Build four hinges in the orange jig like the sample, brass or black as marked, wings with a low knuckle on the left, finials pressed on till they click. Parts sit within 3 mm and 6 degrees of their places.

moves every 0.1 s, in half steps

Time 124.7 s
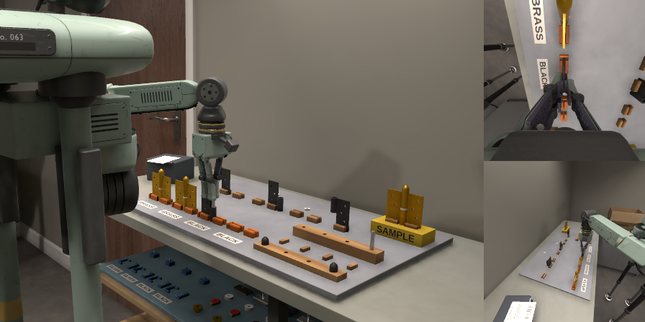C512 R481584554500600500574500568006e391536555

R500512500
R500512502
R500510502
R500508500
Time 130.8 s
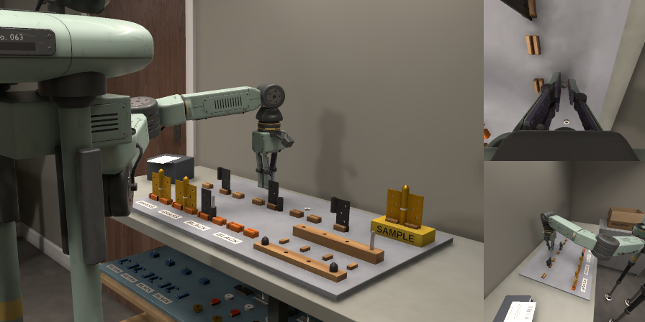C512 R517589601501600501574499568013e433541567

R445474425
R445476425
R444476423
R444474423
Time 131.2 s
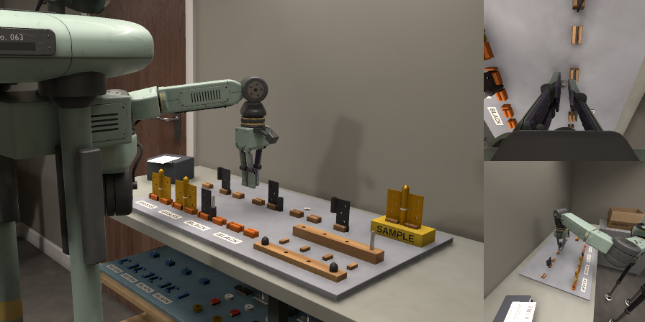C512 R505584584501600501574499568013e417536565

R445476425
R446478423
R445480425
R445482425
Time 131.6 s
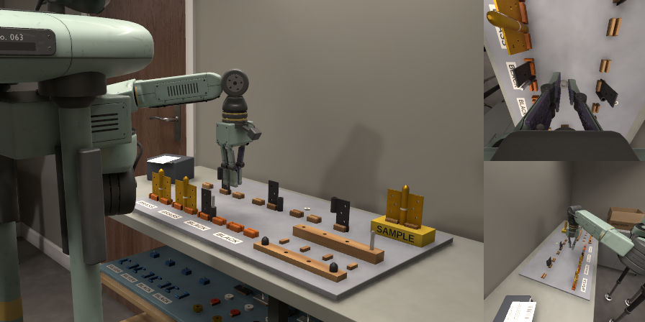C512 R493579568501600501574499568013e404533560

R449486427
R455490435
R467496453
R479502470
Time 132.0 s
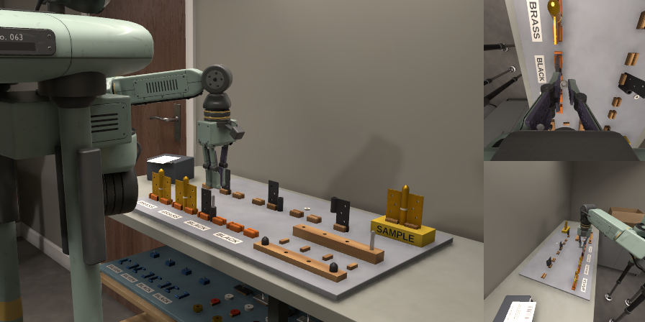C512 R483577554500600501574499568013e394532555

R490508486
R498512496
hold
hold
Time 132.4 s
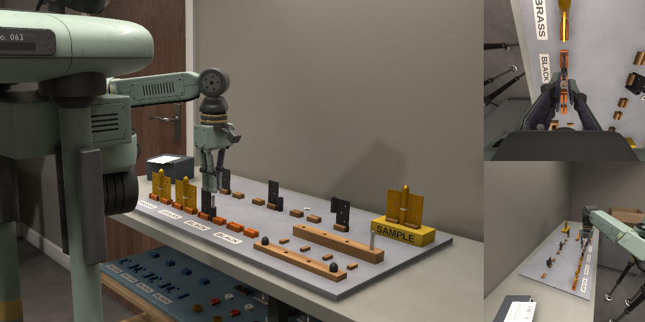C512 R482578552500600500574500568013e393533555

hold
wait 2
R500500502
R498502502
R498504502
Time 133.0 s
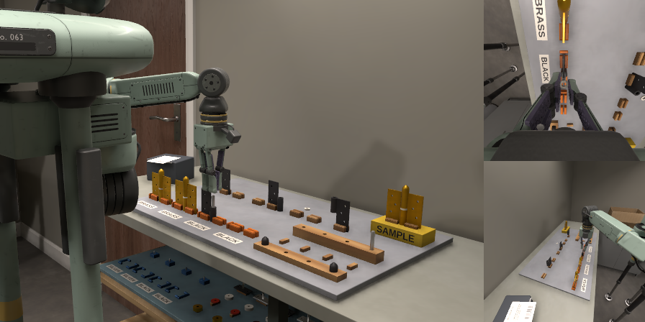C512 R482579552500600500574500568013e393533555

R500508502
R500512500
R500512500
R500510500
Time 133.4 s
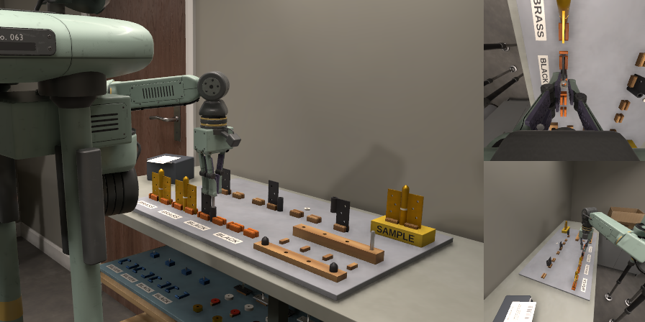C512 R482581553500600500574500568013e393534555

R500512500
R500512500
R500510500
R500510500
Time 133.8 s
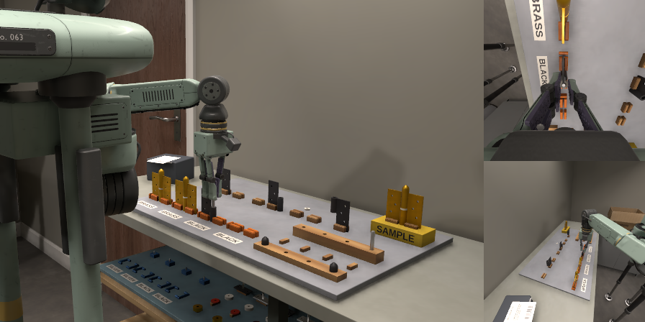C512 R482583553500600500574500568013e393535555

R500512500
R500512500
R500512500
R500512500
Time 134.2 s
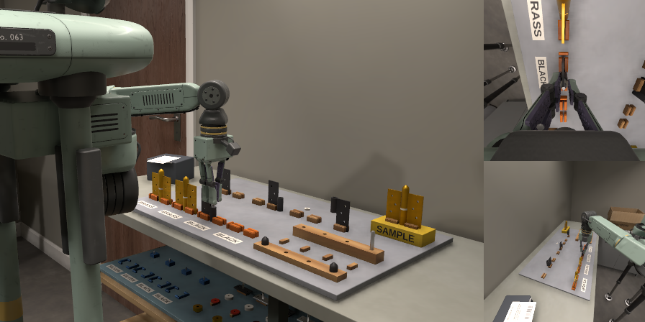C512 R482586553500600500574500568013e392536556

R500510500
R500510500
R498512500
R498512500
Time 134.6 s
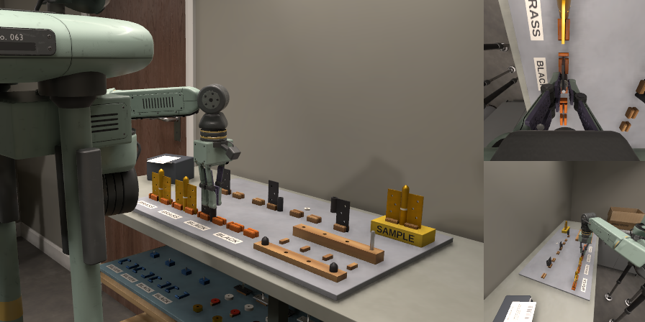C512 R482589553500600500574500568013e392538556

hold
R502502500500500500514
hold
hold
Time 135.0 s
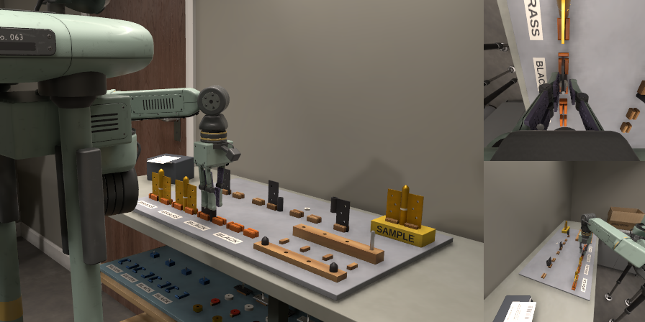C512 R482589553500600500574500568021e392538556

hold
hold
hold
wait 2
R498478500
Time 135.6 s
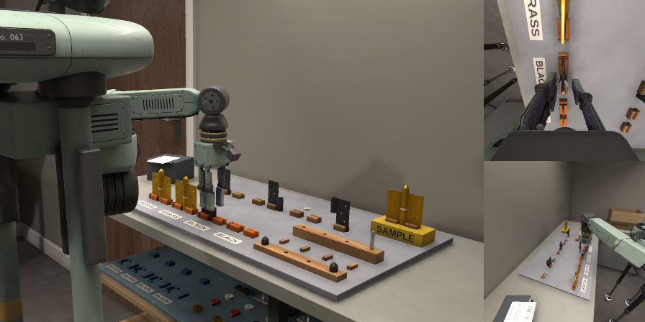C512 R482589553500600500574500568027e392538556

R498454500
R500444500
R502446504
R502454512
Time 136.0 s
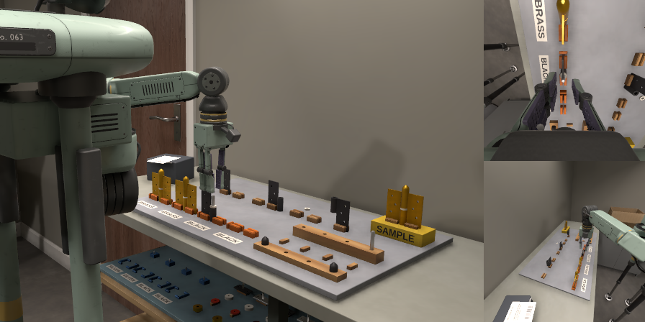C512 R482577553500600500574500568027e393533555

R501468526
R501480552
R503486576
R504492590
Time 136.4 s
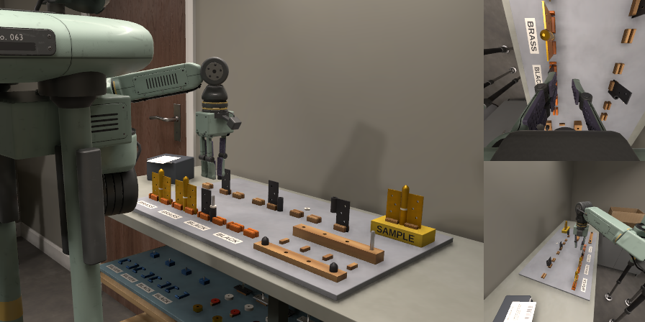C512 R482572566500600499574500568027e395532555

R504496596
R502498596
R504500596
R504502598
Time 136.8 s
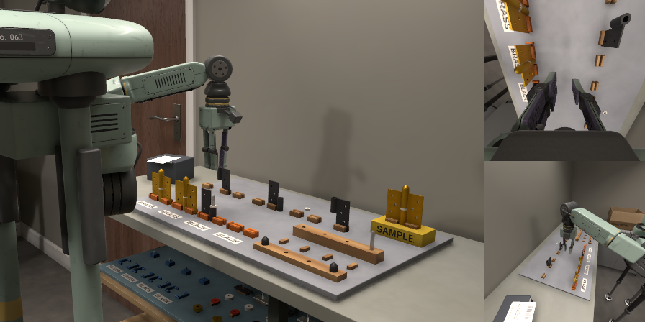C512 R483572587500600499574501568027e400534559

R504504596
R504506600
R504506598
R504508592
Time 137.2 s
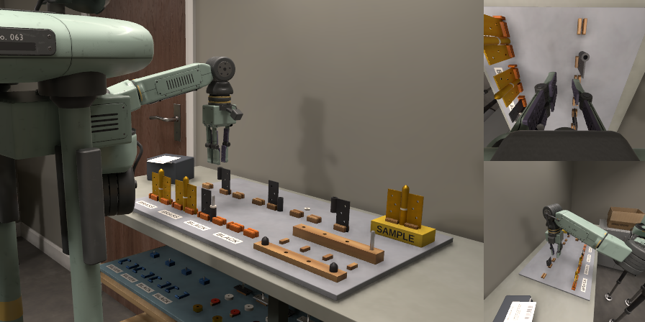C512 R483573609500600499574501568027e409536562

R504514584
R503520562
R501526538
R502536518
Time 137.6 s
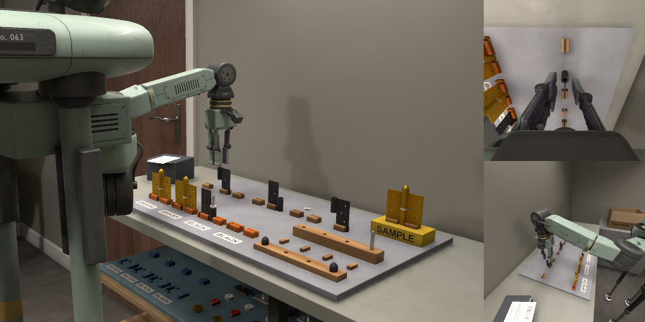C512 R484577621500600499574500568027e416538565

R502546506
R502540500
R500528498
R498514500
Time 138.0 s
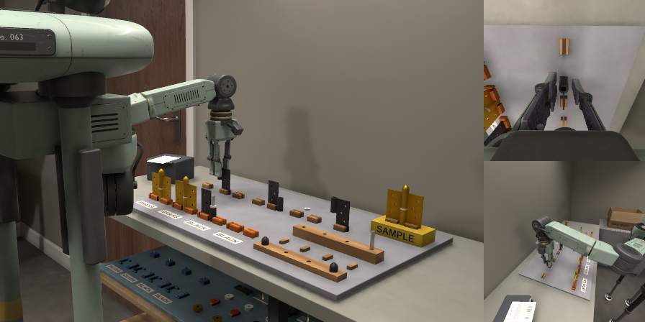C512 R484585621500600500574500568027e415542566

hold
hold
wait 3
R500498500500500500473
hold
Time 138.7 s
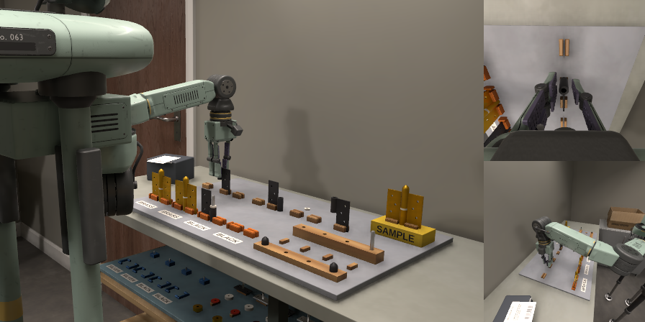C512 R484585621500600500574500568025e415542566

hold
hold
hold
hold
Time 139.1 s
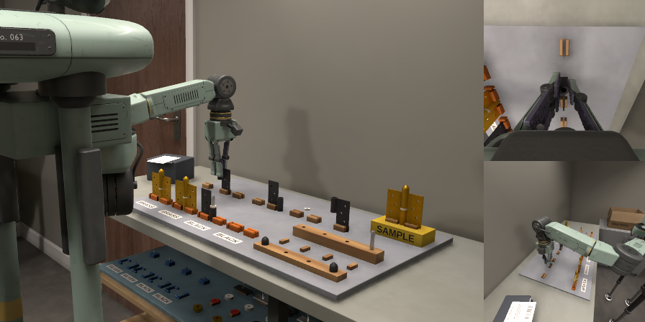C512 R484585621500600500574500568014e415542566

R500498500
R500486500
R500470498
R500460498
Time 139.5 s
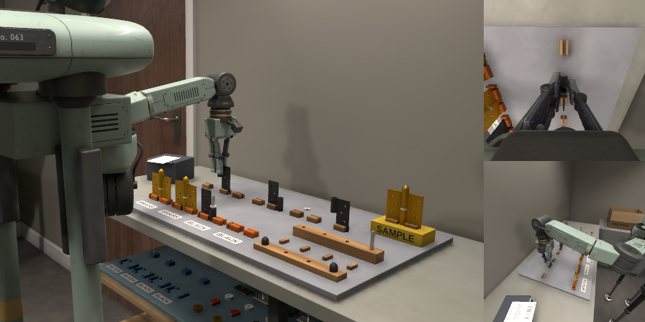C512 R484582621500600500574500568013e415541565

R500458498
R500462488
R499468472
R497474448
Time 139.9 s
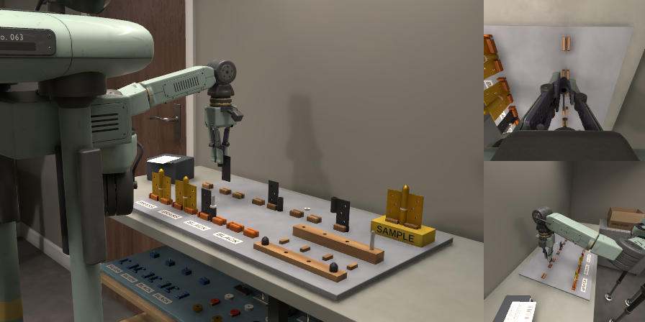C512 R484574618500600500574500568013e415537564

R497474424
R498476408
R498480404
R496482402
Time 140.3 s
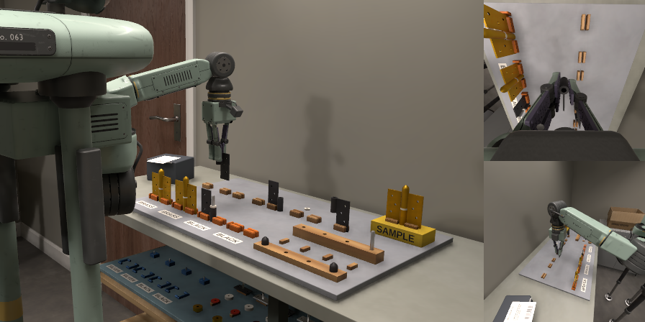C512 R483569599500600501574499568013e405534560

R496482402
R498482402
R498484404
R498488402
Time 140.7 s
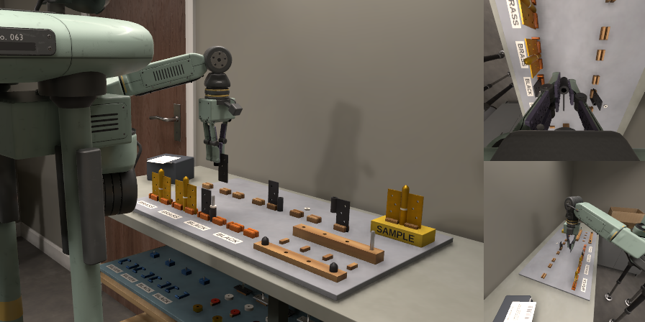C512 R483565578500600501574499568013e399530557

R498492402
R498496406e484482484
R498500416
R497510436
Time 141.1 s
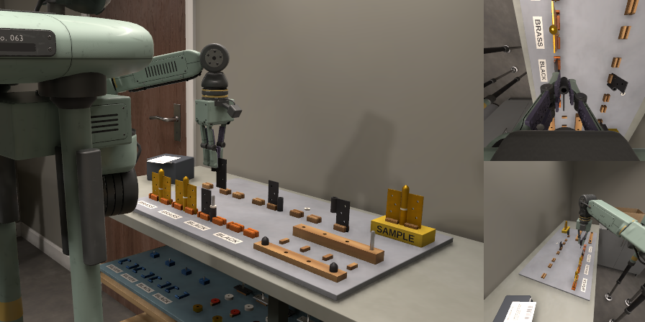C512 R482565558500600501574499568013e395527553

R499522462
R502534484
R502544494
R500538500
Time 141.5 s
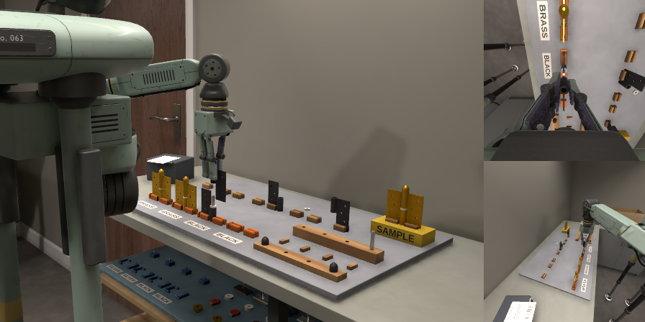C512 R482572552500600500574500568013e394529554

R500524500
R500512500
R500504500
hold
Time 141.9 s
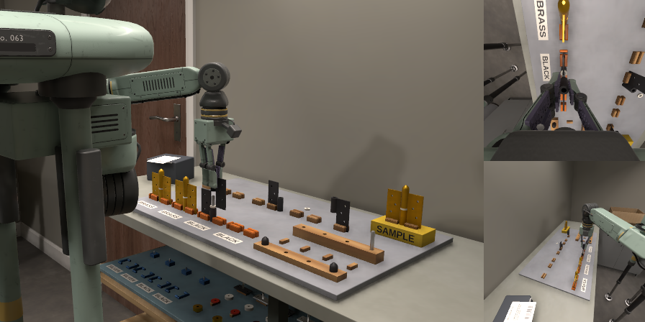C512 R482575552500600500574500568013e393531554

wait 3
R498500500
R498504502
R500508500
R500510500
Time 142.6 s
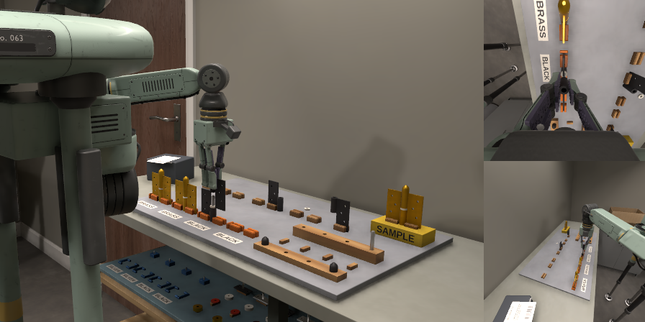C512 R482576552500600500574500568013e393532554

R500510500
R500510500
R500512500
R500512500
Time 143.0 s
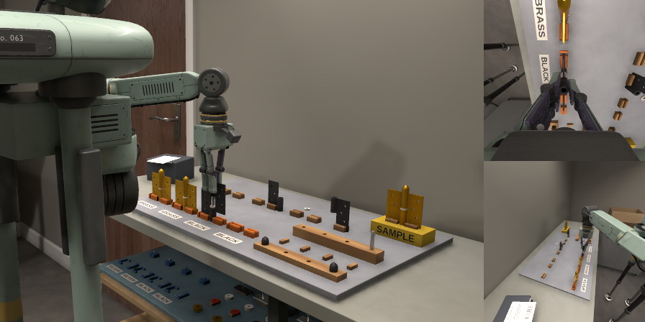C512 R482579552500600500574500568013e393533555

R500510500
R500510500
R500510500
R498510500
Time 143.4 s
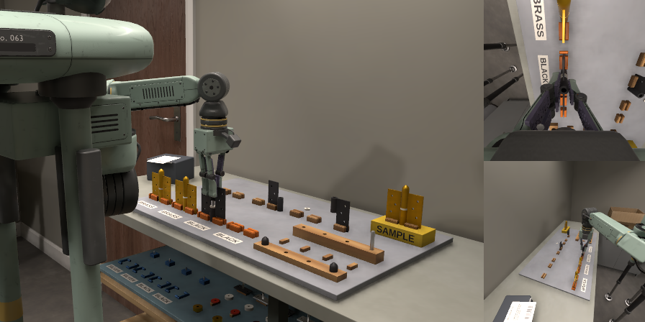C512 R482581552500600500574500568013e393534555

R498510500
R500510502
R500510502
R500510500
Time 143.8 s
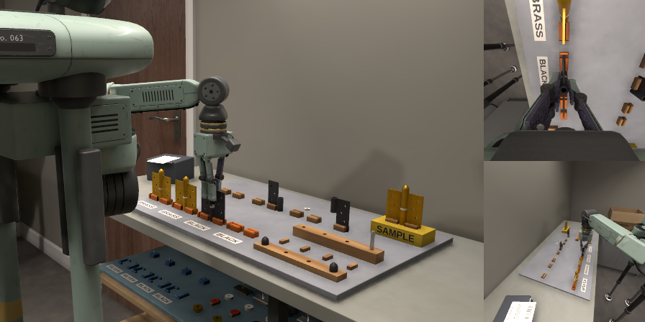C512 R482584553500600500574500568013e392535555

R500508500
R500504500500500500513
hold
hold
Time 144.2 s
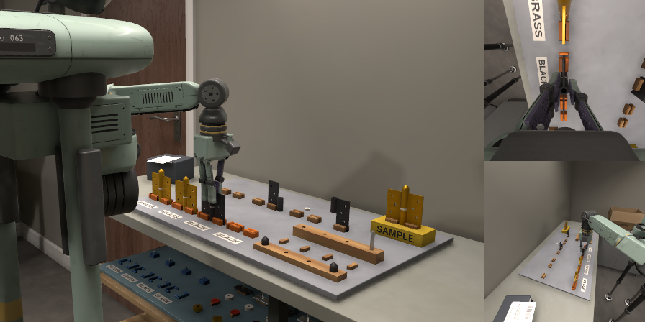C512 R482585553500600500574500568018e392536555

hold
hold
hold
R500484500
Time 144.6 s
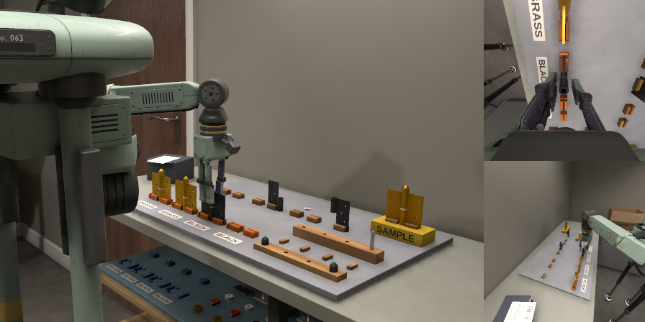C512 R482585553500600500574500568027e392536555

R500468500
R500462500
R502464498
R506474490
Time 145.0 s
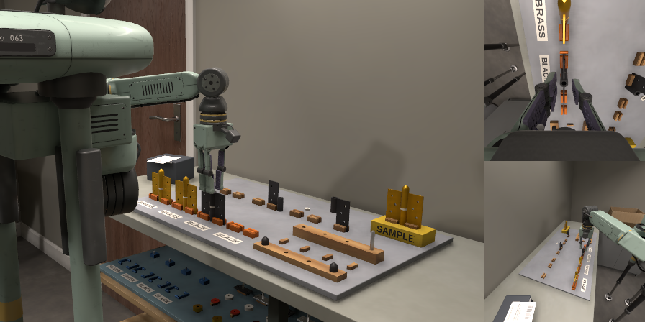C512 R482577552500600500574500567027e393532554

R514486478
R527496459
R541502439
R547508429
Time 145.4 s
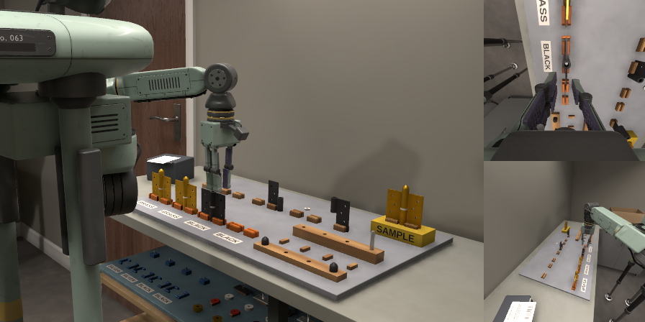C512 R488576544500600500574500568027e399528556

R550512423e566488519
R550516421e576502525
R550520421e582504524
R549522425e590518526
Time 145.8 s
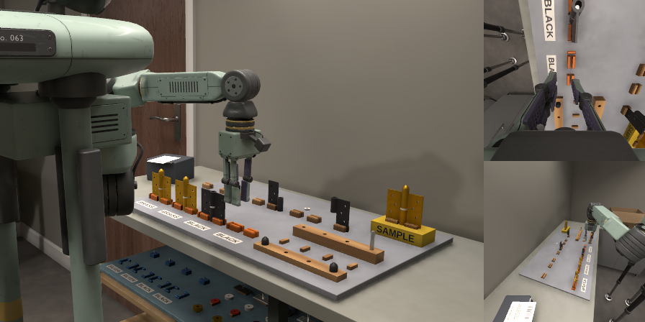C512 R499579527500600500574500568027e416527561

R550524423e594512518
R547526427e590504508
R543524433e590522510
R531526451e570528507
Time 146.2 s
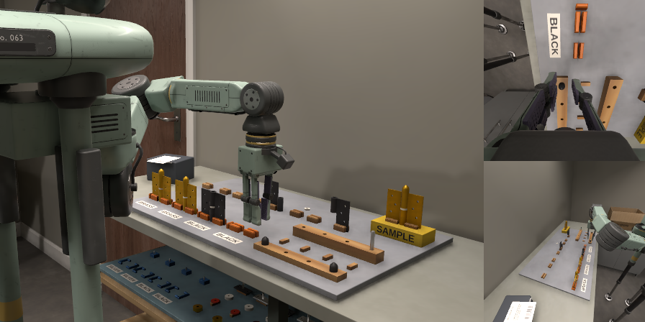C512 R509585511500600500574500568027e437530564

R519530470e540518503
R508530488
R502530496
R500530500
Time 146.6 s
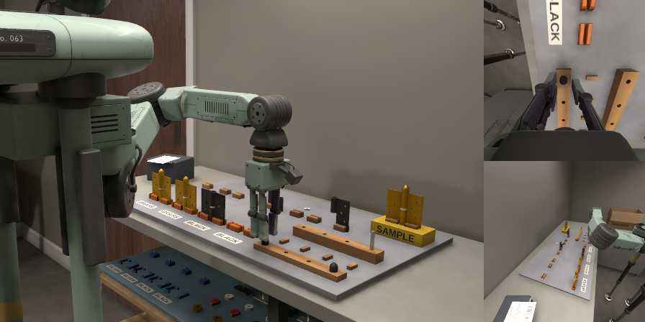C512 R512591506500600500574500568027e443533564

R500524502
R500512500
hold
hold
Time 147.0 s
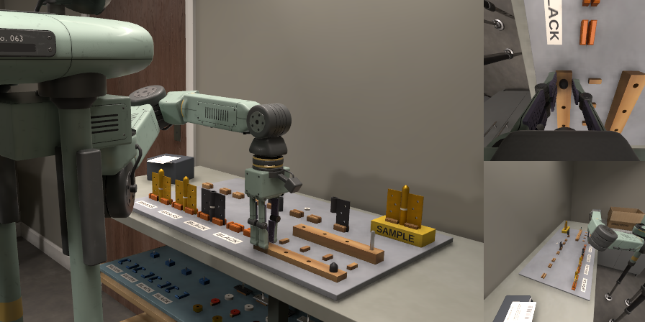C512 R512595506500600500574500568027e443534565

hold
hold
R498500502
R498500502500500500473
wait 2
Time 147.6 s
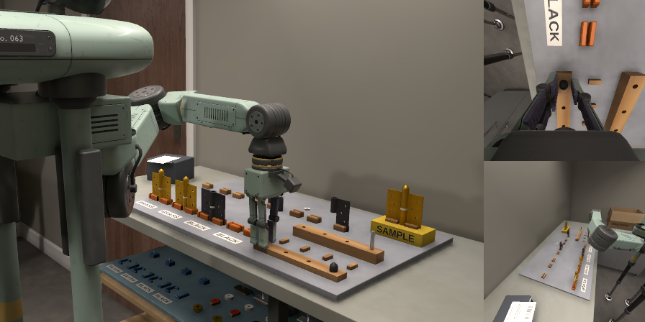C512 R512595507500600500574500568020e442535565

hold
hold
hold
hold
